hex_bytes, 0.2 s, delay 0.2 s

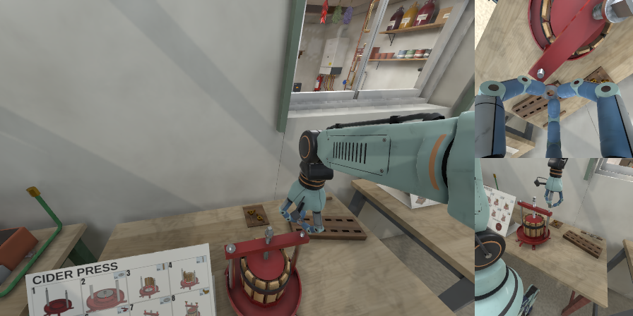R 183 410 330, 0 100 3, -41 -2 91, 18, tips 0 -22 133, 12 7 133, -14 8 132. Base. Camera 693, 0 50 87, 100 0 0

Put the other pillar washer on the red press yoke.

8007F27FD800800800F91800800800800800800800800800800800800
